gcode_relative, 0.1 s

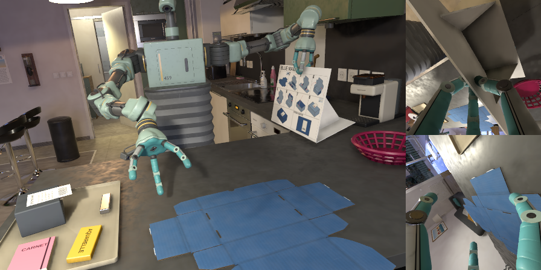R 787 -64 132, 78 20 -60, -50 77 -40, 142, tips 0 -80 147, 69 40 146, -69 40 147. L 190 568 298, 2 -18 -98, -12 98 -19, 0, tips 0 10 146, 5 -3 146, -5 -3 145. Base. Camera 1479 13 451, -95 6 -30, 9 99 -9

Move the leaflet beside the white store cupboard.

T1 G91 G1 X-0.4 Y2.7 Z-1.9
T2 G91 G1 X0.8 Y0.8 Z-3.5 A0.0 B0.0 C0.0 S23.6
